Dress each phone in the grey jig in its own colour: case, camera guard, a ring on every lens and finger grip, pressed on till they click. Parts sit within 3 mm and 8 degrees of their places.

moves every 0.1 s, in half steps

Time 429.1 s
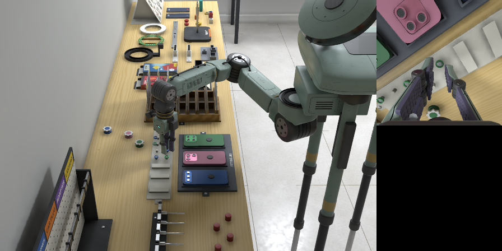C534 R473766610500600500443500418019e542712667

hold
hold
R500516500500500500503
R500532500
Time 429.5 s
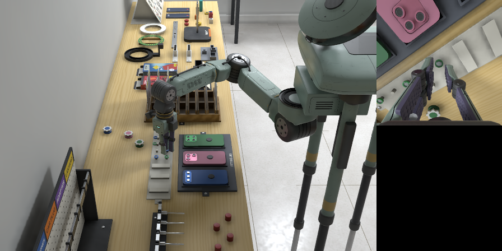C534 R472767610500600500442500418019e542712667

R500536500
R500524500
R503512501
hold
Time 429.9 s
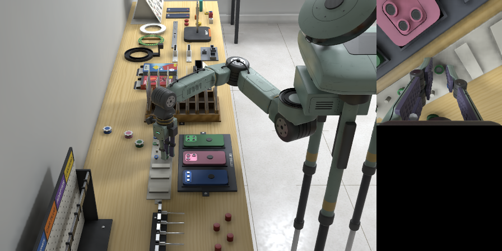C534 R473773610500600500442500418022e541716668

hold
hold
R498500501500500500487
hold
hold
